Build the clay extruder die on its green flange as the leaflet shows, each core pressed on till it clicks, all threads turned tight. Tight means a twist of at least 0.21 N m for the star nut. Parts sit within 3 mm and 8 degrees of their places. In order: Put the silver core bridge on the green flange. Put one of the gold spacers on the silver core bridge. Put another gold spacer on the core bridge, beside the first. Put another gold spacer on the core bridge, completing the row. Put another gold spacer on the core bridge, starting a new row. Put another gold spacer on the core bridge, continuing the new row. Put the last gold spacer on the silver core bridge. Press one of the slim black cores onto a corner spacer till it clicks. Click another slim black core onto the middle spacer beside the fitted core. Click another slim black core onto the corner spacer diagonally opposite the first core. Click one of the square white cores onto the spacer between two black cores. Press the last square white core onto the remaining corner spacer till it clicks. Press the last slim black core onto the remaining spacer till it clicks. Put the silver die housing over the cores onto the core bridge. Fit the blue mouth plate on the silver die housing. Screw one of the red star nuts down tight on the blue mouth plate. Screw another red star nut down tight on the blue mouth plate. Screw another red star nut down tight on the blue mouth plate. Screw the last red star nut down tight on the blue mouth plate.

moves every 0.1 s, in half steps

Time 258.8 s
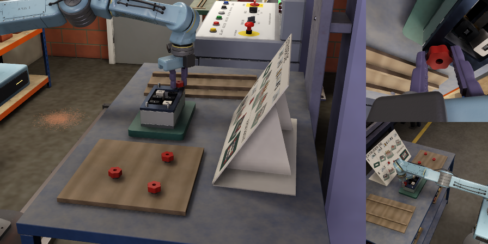C525 R500631595500600500414500449030e421575615

R503500486502602500500
R501500486501602502500
R499500487501602502500
R497500487500604500500
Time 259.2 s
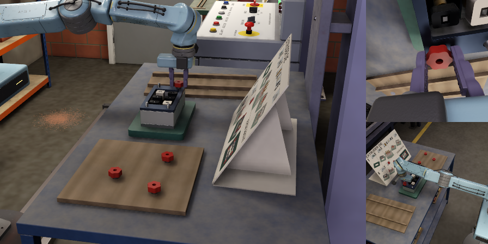C525 R500631592500600500403500523030e421578612

R493500488500608500500
R492500490500606502500
R490500491500606502500
R487500493500610500500
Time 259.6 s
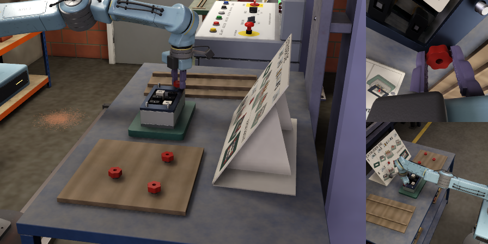C525 R499631590500600500449500586030e421576615

R486502497502612500500e498496534
R486502499502610500500
R487502501502600500500
R491502502502562500500
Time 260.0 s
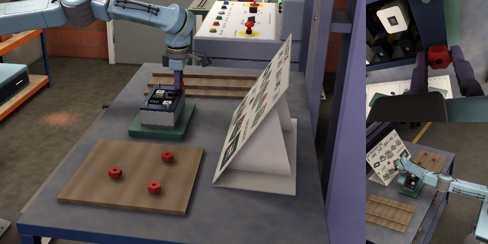C525 R496631590500600500528500596029e421576622

hold
hold
R500500500502500500510
R499500498502500500507
R500500498500492500500
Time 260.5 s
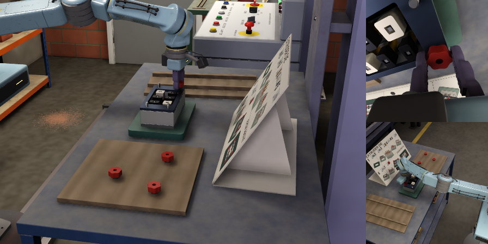C525 R495631590500600500536500593029e421575623

R505500495500454500500
R512500493500412500500
R515500495500390500500
R518500502500386500500
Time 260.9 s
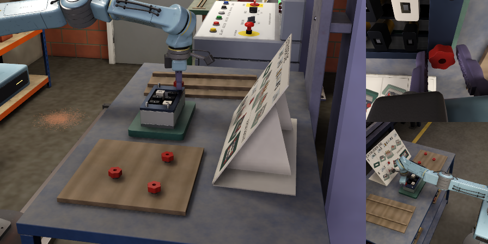C525 R498631589500600500482500598037e421576617

R517500508500386500500
R514500509500388500500
R511500513500392500500
R507500514500394500500
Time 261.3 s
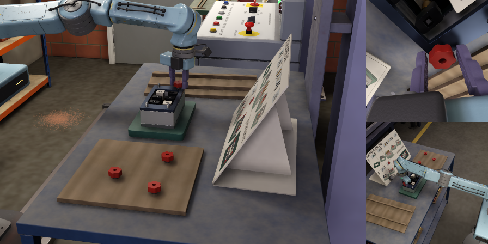C525 R501631591500600500415500553037e421580609

R504500517500394500500
R502500517500400500500
R498500516500400500500
R494500515500400500500
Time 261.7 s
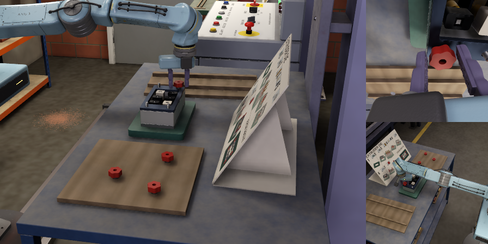C525 R501631594500600500403500477037e421579611

R492498517500400500500e498476534
R491500512500402500500
R489500510500400500500
R486498507500398500500
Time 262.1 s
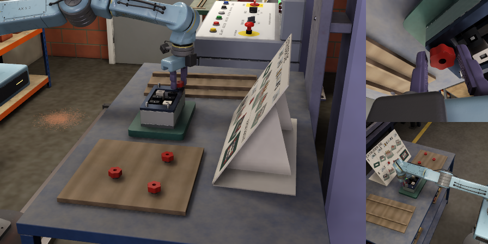C525 R499631597500600500445500417037e420573617

R484500507500396500500
R483500504500396498500
R484500500500396498500
R484500496498396500500
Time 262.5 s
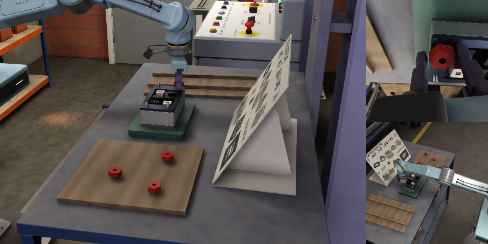C525 R496631598500600501520501402037e418564619

R485500492498394500500e493472496
R486498491500394500500e492474492
R489498487500396500500e494478482
R492500484500396498500e495480476
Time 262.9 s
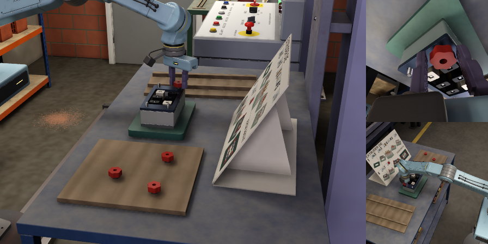C525 R493631596499600500584501446037e417559617

R495500485500396498500
R497500485500396500500
R503498488500426500500
R507498496500472500463
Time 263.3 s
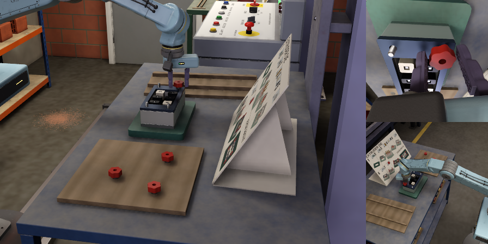C525 R492631592500600500599500513037e416557611

R505500505500526500500
R502502509500574500500
R503502513500600500500
R506502512500604500500
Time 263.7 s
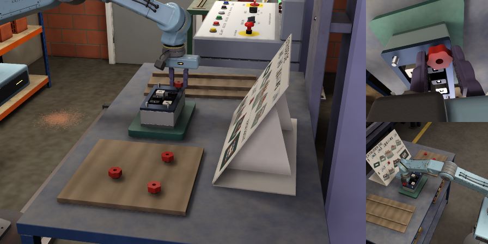C525 R493631594500600500595500470030e417559614

R506502512500604500500
R508502510500606500500e506520526
R510502509500606502500
R511502505500604502500
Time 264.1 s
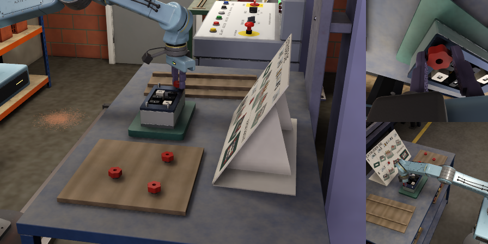C525 R495631596500600500545500411029e418563618

R512502503500604500500
R512502501500606500500
R513502499502606500500
R512502494502606500500
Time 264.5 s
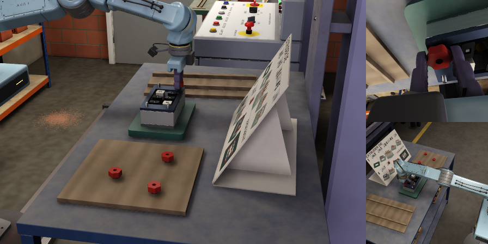C525 R498631597500600500469500405029e420569618

R510502492501604502500
R508502492502602500500
R507502489500602500500
R505502489500602500500
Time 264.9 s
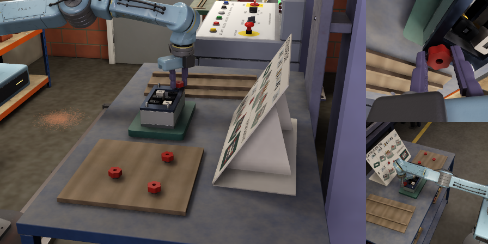C525 R500631595500600500411500454029e421575615

R503502488502600500500
R501502488502600500500
R497502487500602500500
R494502488500606500500
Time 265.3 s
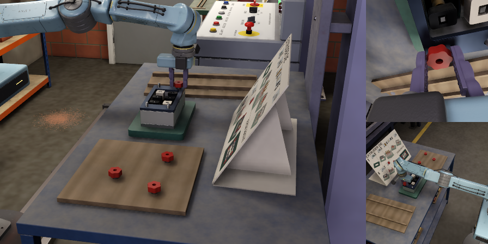C525 R500631592500600500404500529029e421577613

R493502488502606500500e503504515
R492502490502606500500e500502518
R489502493500608502500
R489502495500586502500
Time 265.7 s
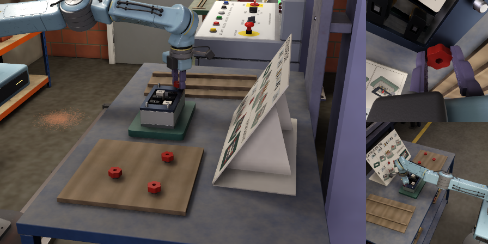C525 R499631590500600500454500589029e421577616

R495502497500544500500
hold
hold
R494502499500546502500
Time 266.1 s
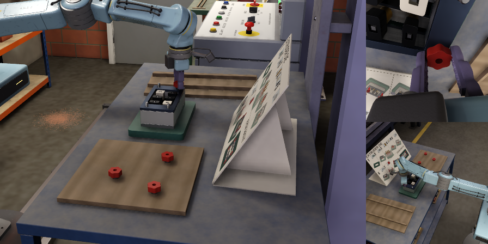C525 R498631590500600500470500596029e421577618

R488502499500590502500
R485502501500604500500
R487502503500600500500
R493502504500566500500
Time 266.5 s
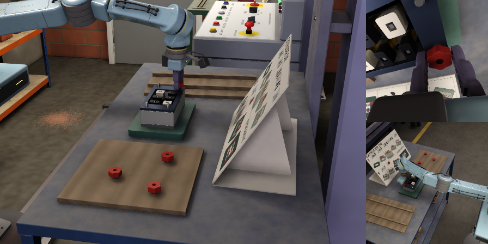C525 R495631590500600500538500593030e421576623

R498502501500524500500
hold
hold
R500502500500500500510
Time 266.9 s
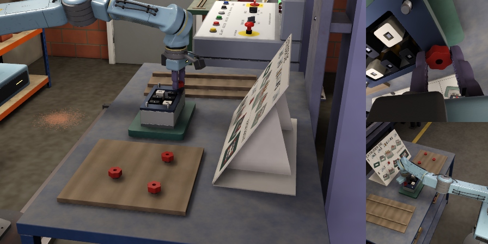C525 R495631590500600500547500588029e421576624

R500502498500500500506
hold
R500498500
hold
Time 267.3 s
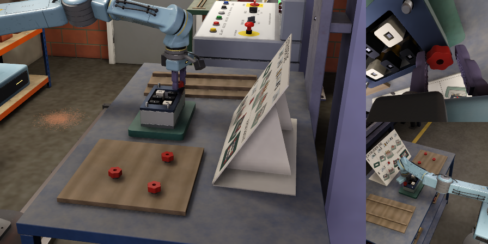C525 R495631590500600500548500588035e421576624

R498496500
R499490498
R500476498
R500468498
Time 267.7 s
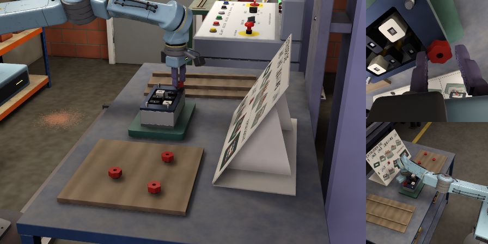C525 R495627589500600500547500588035e420575624

R500466500
R500474500
R500486500
hold
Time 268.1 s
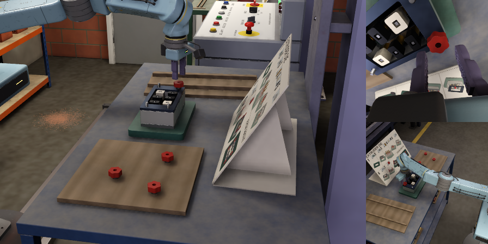C525 R495623589500600500547500588035e420572623

hold
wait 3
B500493500
B500479500
B500463500
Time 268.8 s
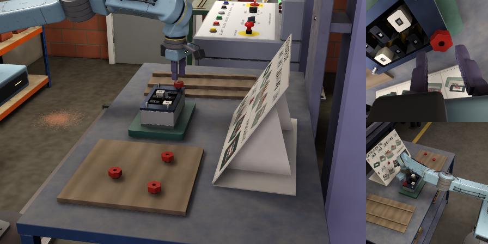C525 R494623587500600500547500588035e419572619

B500452500
B500446500
B500445500
B501448500
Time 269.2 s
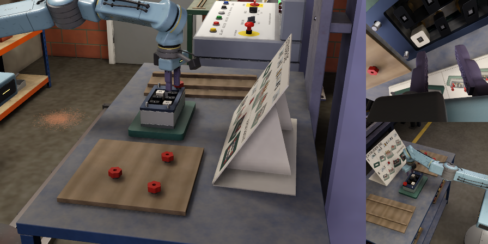C525 R490623564500600500547500588035e415572597

B501456500
B499468500
hold
hold
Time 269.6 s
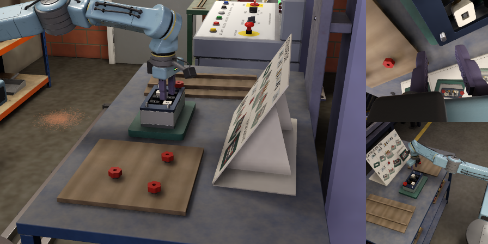C525 R487623549500600500548500588035e413572583

hold
hold
hold
hold
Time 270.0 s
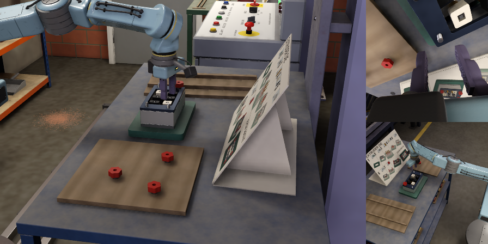C525 R488623550500600500547500588035e413572584

hold
hold
R492506482500480500510
R485512459500458500500
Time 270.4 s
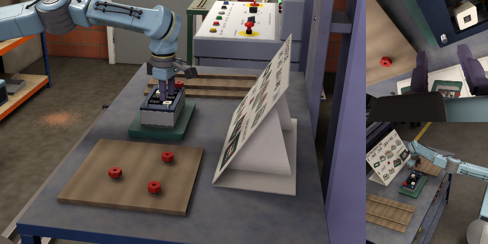C525 R487624548500600500538500593043e413571584

R476518435500438500500
R471522421500422500500
R469524415500412500500
R467526412500410500500
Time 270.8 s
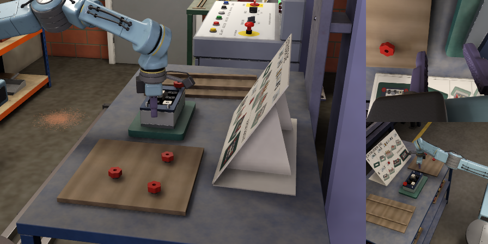C525 R480629531500600500479500598045e412568577

R467526412500410500500
R467526412500410500500
R467526412500410500500e494500439
R466526410500408500500
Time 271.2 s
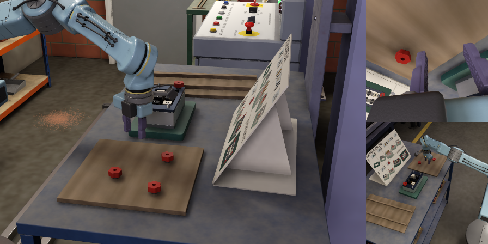C525 R473635511500600500422500563045e411566564

R466526410500406500500
R468524410500408500500
R472522426500424500500
R478518444500442500500
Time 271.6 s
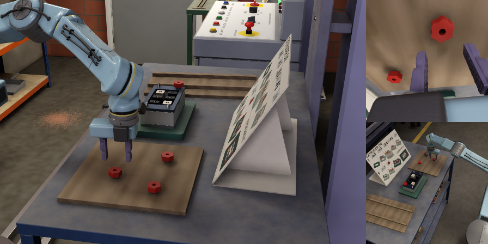C525 R466640494500600500400500505045e408567548

R487508468498466500500
R495502486498486500500
hold
hold
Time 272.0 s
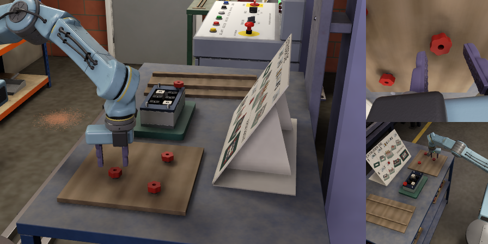C525 R465640491500600500400500494045e407568545

R499502504500486500500
R496506507500466500492
R496510509500452498500
R496518509500448498500
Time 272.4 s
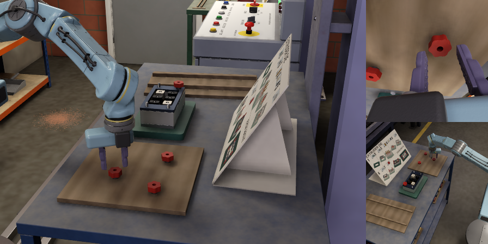C525 R464642492501600500405501468037e406566545

R497530505500466500500
R498536501
R498526500500498500500
R496508499500500500463
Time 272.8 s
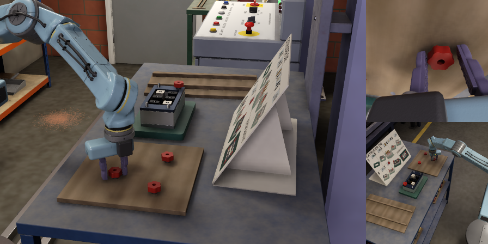C525 R464648493500600500409501458037e407568544

hold
hold
R500500500
hold
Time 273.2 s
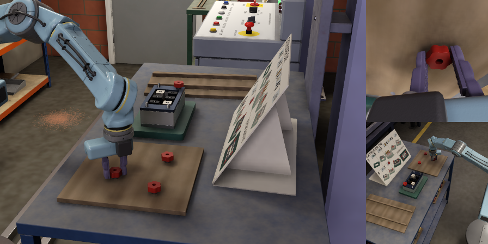C525 R463648493500600500409500458029e407567544

hold
hold
hold
R500496500
R501480504500494500500
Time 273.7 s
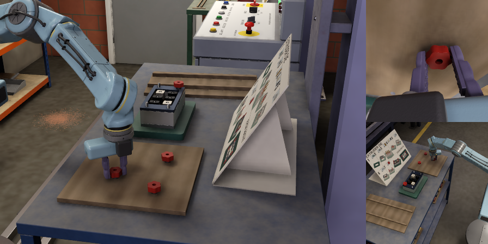C525 R463648493500600500409500458029e407567544

R505462515500482500500
R516456545500456500500
R526458574500428500500e500462543
R530464589500414500500
